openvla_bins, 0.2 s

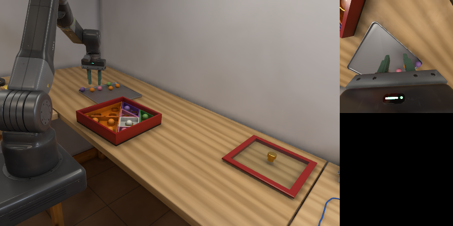R -388 -159 1262, -9 90 43, -100 -8 -5, 38. Base. Camera 538, 9 -89 -44

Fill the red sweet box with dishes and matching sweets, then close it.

110 116 161 127 128 127 87 128 128 128
